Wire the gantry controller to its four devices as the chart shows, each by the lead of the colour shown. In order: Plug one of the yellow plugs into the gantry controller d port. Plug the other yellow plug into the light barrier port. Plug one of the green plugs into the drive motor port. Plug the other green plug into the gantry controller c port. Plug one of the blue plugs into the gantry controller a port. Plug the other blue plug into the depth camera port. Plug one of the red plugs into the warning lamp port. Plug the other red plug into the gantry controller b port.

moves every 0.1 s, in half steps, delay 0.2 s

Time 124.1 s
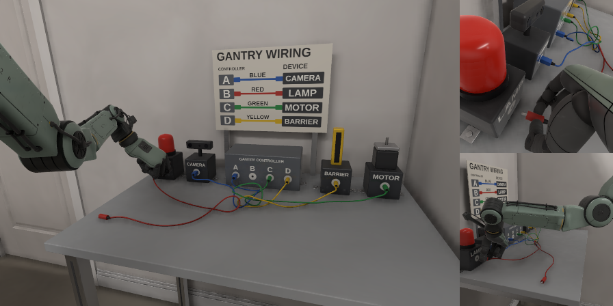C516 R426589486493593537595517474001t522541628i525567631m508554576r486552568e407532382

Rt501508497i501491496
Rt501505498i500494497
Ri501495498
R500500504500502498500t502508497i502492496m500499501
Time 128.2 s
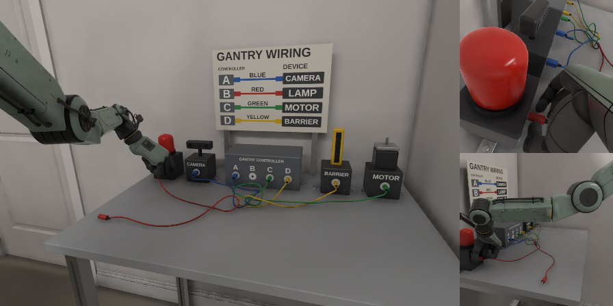C516 R428589492496593538593517467008t522537629i523576631m508552588r487548580e407520392

R500474488
R501464484t500499500i500501500
R499456478t500497500i499504500
R499448474
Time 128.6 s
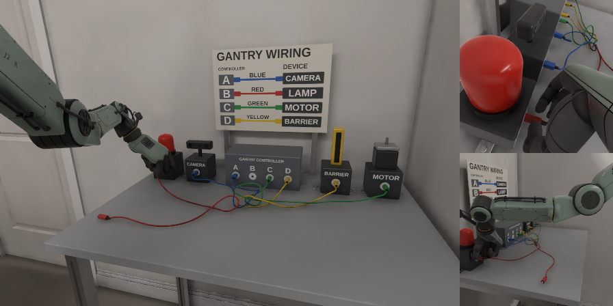C516 R428586491496593538593518467008t522537629i524575631m508552589r487548580e407523390

R499462480
R500484490t500499500
R500498498
hold
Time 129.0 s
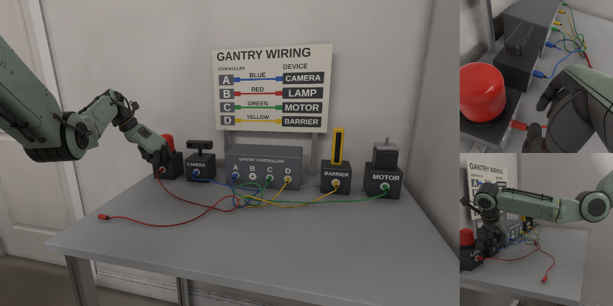C516 R427577486496592538593518467012t522534628i523579631m508553590r487548580e407528385

hold
R496498488500492498500
R491498472500480498500
R488500458502470496500
